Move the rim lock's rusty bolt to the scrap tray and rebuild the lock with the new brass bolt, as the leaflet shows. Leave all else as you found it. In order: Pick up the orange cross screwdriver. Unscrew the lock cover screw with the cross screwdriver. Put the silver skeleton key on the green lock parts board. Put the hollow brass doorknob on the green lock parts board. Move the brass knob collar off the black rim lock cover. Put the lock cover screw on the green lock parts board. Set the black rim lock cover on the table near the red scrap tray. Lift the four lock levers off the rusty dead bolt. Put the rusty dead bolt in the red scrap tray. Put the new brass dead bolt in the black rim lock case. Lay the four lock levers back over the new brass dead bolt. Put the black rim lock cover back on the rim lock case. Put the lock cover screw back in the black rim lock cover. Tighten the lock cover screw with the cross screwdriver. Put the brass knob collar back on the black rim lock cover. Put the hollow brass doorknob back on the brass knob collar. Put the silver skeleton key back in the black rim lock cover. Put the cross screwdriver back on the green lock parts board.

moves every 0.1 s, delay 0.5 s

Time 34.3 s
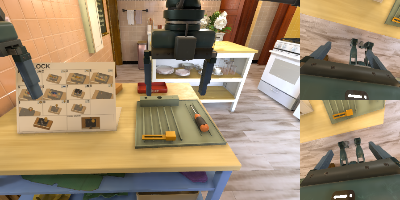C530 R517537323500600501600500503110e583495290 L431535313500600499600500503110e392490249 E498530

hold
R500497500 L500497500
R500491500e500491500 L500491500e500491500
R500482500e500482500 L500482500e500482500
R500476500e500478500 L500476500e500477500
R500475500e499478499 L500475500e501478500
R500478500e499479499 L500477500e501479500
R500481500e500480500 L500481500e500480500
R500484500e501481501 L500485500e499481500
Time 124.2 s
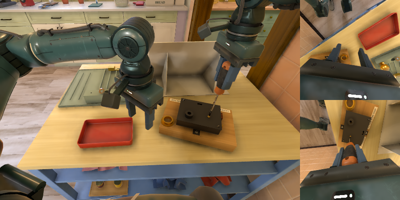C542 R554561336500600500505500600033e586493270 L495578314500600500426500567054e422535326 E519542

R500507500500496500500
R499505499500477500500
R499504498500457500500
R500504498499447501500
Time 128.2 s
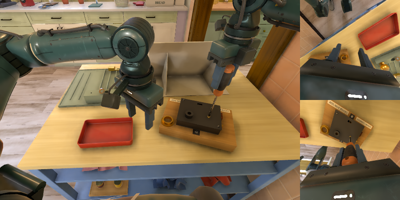C542 R555563337502600501593498538033e598518277 L495578314500600500426500567054e422535326 E519542

R498482468500497500500e515486483
R498490456500500500500
R497498450499505500500
R497502449499506500500
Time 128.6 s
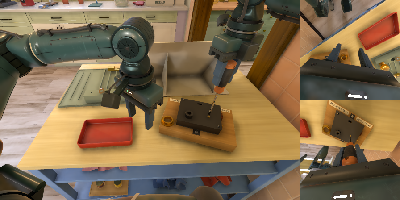C542 R555557337500600500594500533033e597515277 L495578314500600500426500567054e422535326 E519542

R496502448499507500500
R496502447499507500500e519495477
R496502448499507500500e516494477
R496502449499507500500e514495478
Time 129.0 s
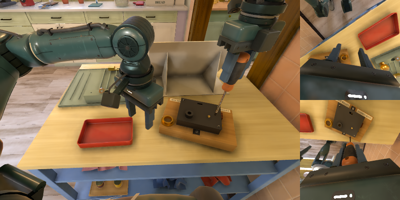C542 R553550322500600501595500531033e606510268 L495578314500600500426500567054e422535326 E519542

R497502452499507500500e512496480 L501500501500500500470
R497502458499506500500e511496482 L508501503500501500500
R498502465499505500500e507496485 L517502506500503500500
R499501475499503500500 L529503511500506500500
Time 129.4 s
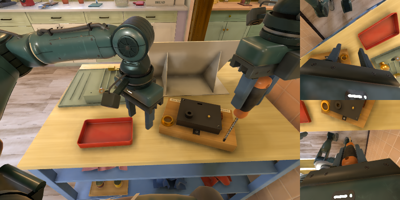C542 R552551299500600500598500521033e614509258 L495578314500600500426500567054e422535326 E519542

R499500483500502500500 L539504514500507500500
R499500492 L545506516500508500500
L548506517500509500500
L548505517500509500500
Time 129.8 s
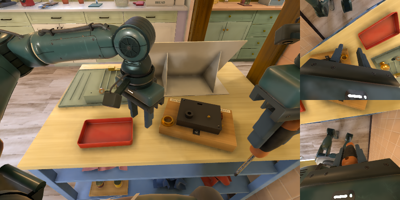C542 R550552280500600500599500512033e619507250 L498578315500600500427500568034e426535327 E519542

L548505518500508500500
L548506518501508499500
L549506518501509499500e544499494
L548507517500510500500e546497490
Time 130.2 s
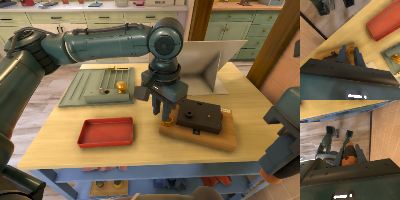C542 R550552273500600500600500509033e619506248 L515580321500600500435500576024e444536331 E519542

Re501500499 L544509516500510500500
L533515512501506499500
L522520508
L510521505
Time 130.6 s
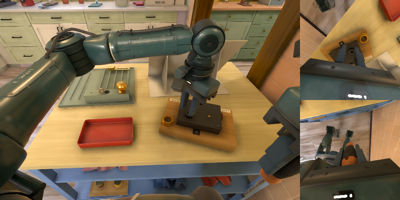C542 R549552273500600500600500509033e619506248 L536583329500600500445500584024e465537330 E519542

R500500500 L503515503
L500508500500501500500
hold
hold
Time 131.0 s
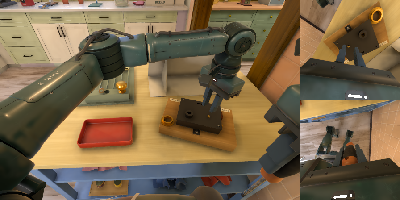C542 R549552274500600500600500510033e619506248 L553588335499600500455500589024e479538325 E519542

hold
hold
hold
hold
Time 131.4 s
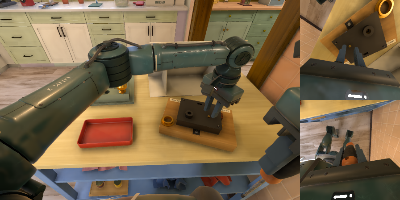C542 R550552273500600500600500509033e619506248 L554593336500600500455500590024e480540325 E519542

L500501500
L500503500
L500505500
L500506500
L500506500
L499506500
L499506501
L500506501
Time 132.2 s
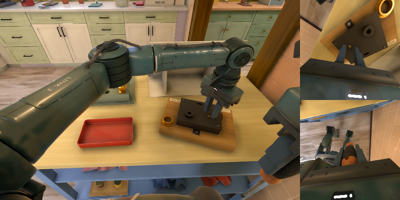C542 R550553273500600500600500509033e619506248 L554594336500600500455500590024e480541325 E519542

L500505500
L500505499
L500504500
hold
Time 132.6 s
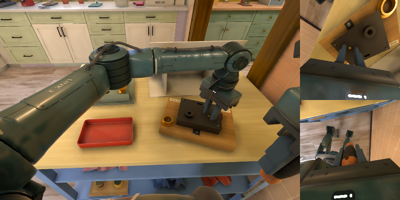C542 R550553273500600500600500510033e619506248 L554597336500600500455500590024e480542325 E519542

L500500500
hold
hold
hold
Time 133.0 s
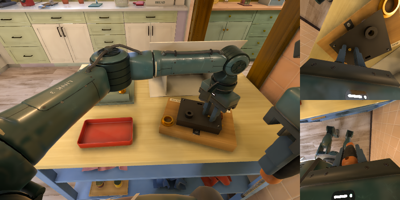C542 R550552273500600500600500510033e619506248 L554599336500600500455500590024e480543325 E519542

hold
hold
L500500500500500500476
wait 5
L500500501500477500500
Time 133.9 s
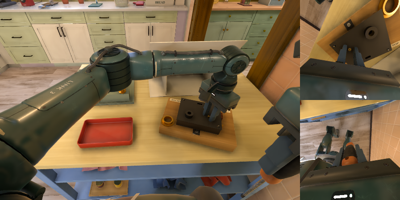C542 R550553273500600500600500510033e619506248 L554599336500600500455500590012e480543325 E519542

L500499501500455499500
L500499501500447499500
L500499501500447500500e501498500
L500499501500447500500
L500499501500447500500
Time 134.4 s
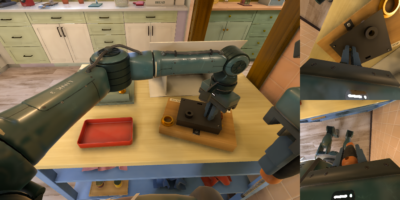C542 R550553273500600500600500510033e619506248 L554599336500600500452500588008e480543325 E519542

L499499501500446499500
L499498501500446499500
L499498501500446500500e500498500
L499498501500446500500
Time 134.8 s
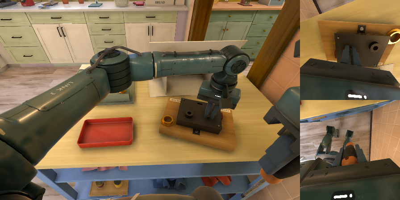C542 R550551273500600500600500509033e619506248 L554598336500600500404500528008e480543325 E519542

L499498501500446500500
L498498501500447500500
L498498501500446500500e500500500
L498498501500446500500
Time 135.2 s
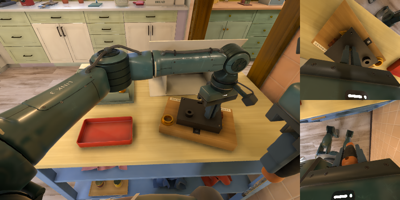C542 R549551273500600500600500510033e619506248 L554598335500600500413500451008e480543325 E519542

L499499500500447500500
L499501500499447500500e499502500
L499500500499447500500
L499499500500446500500
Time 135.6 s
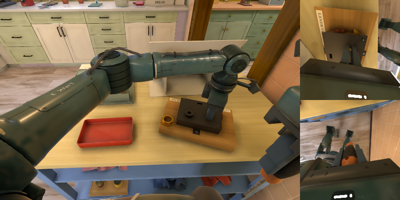C542 R549552273500600500600500510033e619506248 L554598336500600500476500403008e480545325 E519542

L499500500500446500500e500501500
L499500500500447500500
L499499500499446500500
L500499500499447500500
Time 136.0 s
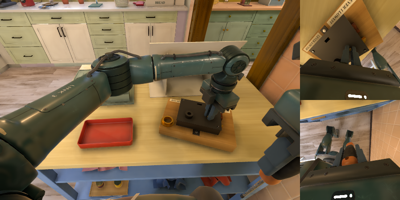C542 R550553273500600500600500509033e619507248 L554599336500600500552500415008e480546324 E519542

L500500499500448500500e500500500
L500500499500447499500
L500499500500446499500
L500499500500447500500
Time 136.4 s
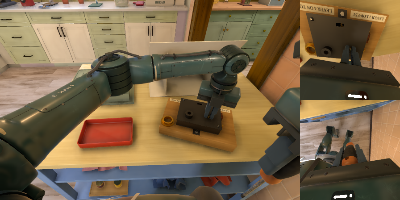C542 R550553273500600500600500509033e619506248 L554598336500600500598500480008e480547324 E519542

L500500500500447500500
L500500500500450499500e500502500
L500500501500469500500
hold
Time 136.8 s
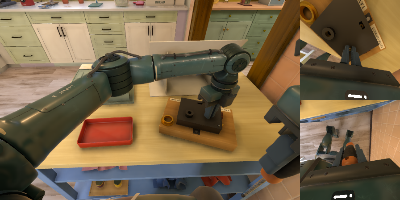C542 R549552273500600500600500510033e619506248 L554597336500600500583500556008e480547324 E519542

hold
hold
L499494500
L499488500500501500500
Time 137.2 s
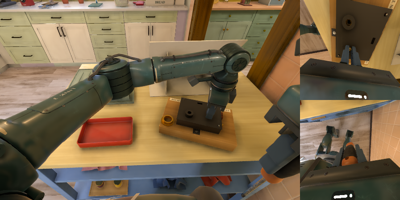C542 R550552273500600500600500510033e619506248 L554598336500600500524500597008e481549324 E519542

L500480500500505500500
L498475500500509500500
L484473505500507500500
L468475511
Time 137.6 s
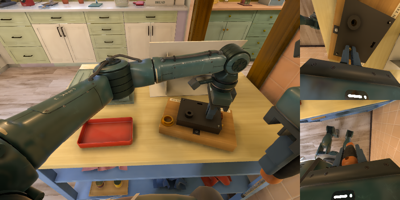C542 R550552273500600500600500510033e619506248 L554598336500600500520500598008e481549324 E519542

L457485516500499500500e458493513
L451495518500498500500
L448500518499496500500
L447501518499495501500
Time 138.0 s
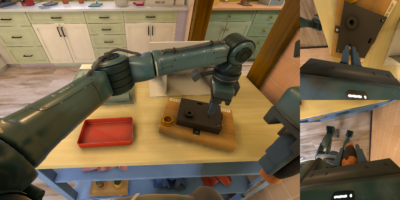C542 R550552273500600500600500509033e619506248 L553588336500600500528500596008e478544325 E519542

L448500518500495501500
L449500518500496500500
L448500519500497500500
L448500519e456499493
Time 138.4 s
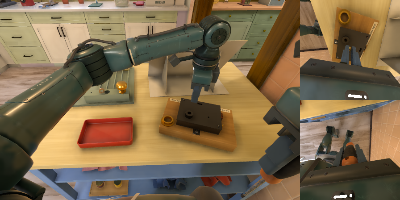C542 R550553273500600500600500510033e619506248 L534583343501600500527499596008e459544330 E519542

L448500518e458497491
L449500518e461497489
L449500518
L449500518
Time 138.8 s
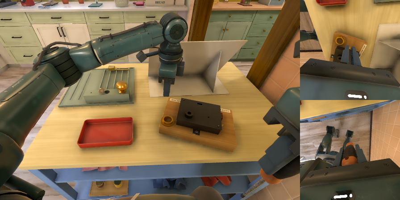C542 R550553273500600500600500510033e619506248 L511583351501600500520500598008e439546330 E519542

L449500518
L448500519500500501500
L448500518
L448500518
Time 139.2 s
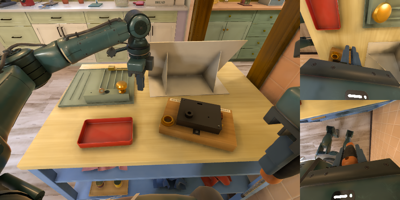C542 R550552273500600500600500510033e619506248 L488583359501600500520500598008e421544325 E519542

L448500518
L448502518
L454512516e487497491
L461523514
